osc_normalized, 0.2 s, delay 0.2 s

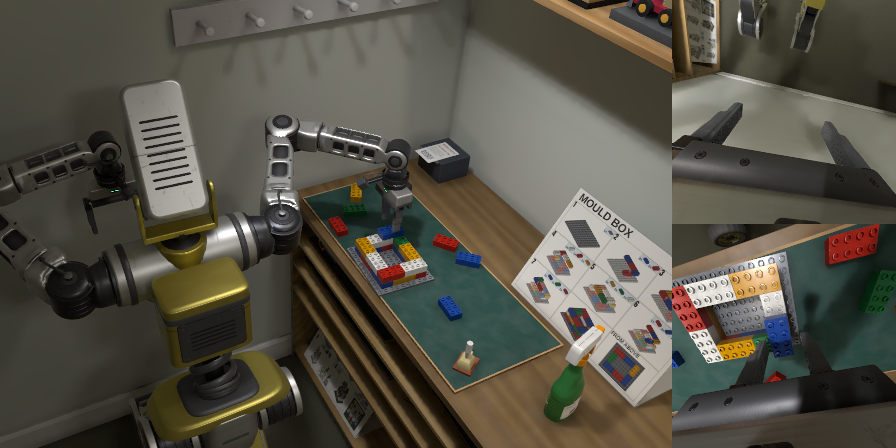R 138 -576 96, 0 0 -100, 100 -4 0, 46. L 333 73 176, 0 0 -100, 0 100 0, 110. Base. Camera -1031 236 1216, 68 -38 -63, -46 -89 3

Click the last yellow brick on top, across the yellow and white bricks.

[0.330, -0.045, 0.005, 0.002, 0.004, 0.378, 0.17, 0.000, 0.000, 0.000, 0.000, 0.000, 0.000, -1.00, 0.000, 0.000, 0.000]
